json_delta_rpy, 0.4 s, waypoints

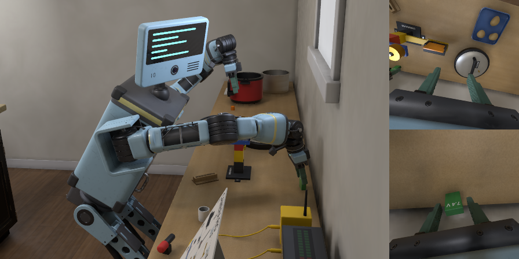R 683 -44 46, 25 6 -97, -22 98 1, 55. L 402 323 300, 21 -1 -98, -1 100 -1, 58. Base. Camera 553 -1615 792, -17 93 -33, 99 17 -3

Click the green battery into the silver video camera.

{"right": {"position": {"x": 0.6, "y": -0.9, "z": -0.4}, "rotation": {"roll": -0.3, "pitch": 0.1, "yaw": 0.0}, "grip": 0.19}, "left": {"position": {"x": 0.3, "y": -0.3, "z": -0.3}}, "base": {"forward": 0.0, "left": 0.2, "turn_left": 0.0}}
